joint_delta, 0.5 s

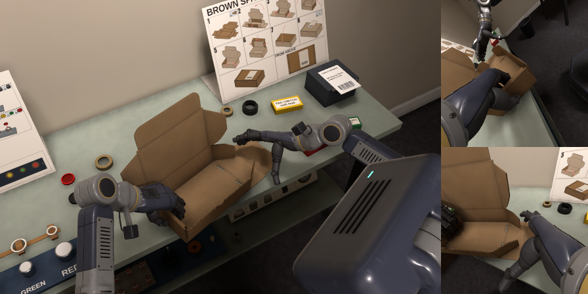R joints 64 59 -80 92 86 -50 25, 542 -158 848, -6 69 -72, 100 9 0, 96, tips 13 -36 107, 25 134 105, 4 130 108, -12 131 105, -31 125 83. L joints 35 59 -57 75 87 -90 -61, 511 112 831, 0 -7 -100, 2 100 -7, 14, tips 15 -42 123, 21 -73 125, 4 -69 124, -12 -66 121, -27 -70 109. Torso joints 465. Base. Camera -47 258 1758, 57 -31 -76, -50 -87 -2

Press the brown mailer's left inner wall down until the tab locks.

R431510556340630446318500t501500500i501503498m500499501r500500500l500500501 L500500500499500500499486t500495498i500505499m500501500r500500500l500499500 B500500500
